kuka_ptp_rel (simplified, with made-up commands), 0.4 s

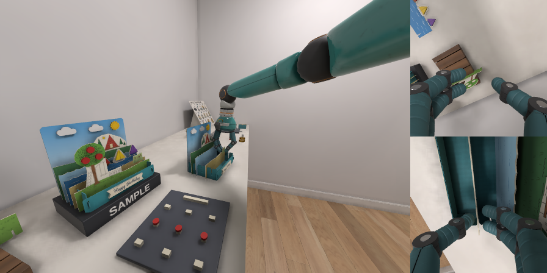R joints 75 69 -74 52 99 -75 -18, 551 -512 62, 4 2 -100, 96 28 4, 10, tips 0 -14 146, 12 13 147, -12 13 146. L joints 102 72 -71 107 107 -95 -32, 436 220 272, 0 0 -100, 1 100 0, 34, tips 0 26 146, 12 -25 146, -12 -24 146. Torso joints 473. Base. Head -42 15. Camera 177 -63 274, 72 -65 -26, -67 -74 0

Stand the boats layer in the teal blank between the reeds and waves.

R: PTP_REL {A1 1.21, A2 1.67, A3 0.54, A4 1.91, A5 -0.17, A6 -1.80, A7 0.83}
R: GRIP(10.5)
L: GRIP(33.0)
